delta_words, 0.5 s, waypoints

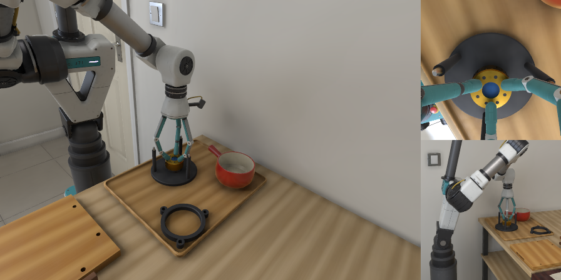R -73 448 641, 0 100 -1, -7 -1 -100, 28, tips 0 -20 200, 18 11 200, -17 10 200. Camera 518, 5 51 86, 100 -9 0

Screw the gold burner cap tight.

R left 2 up 2 away 1 ccw 26 open 2t500497500i502500500m498500499
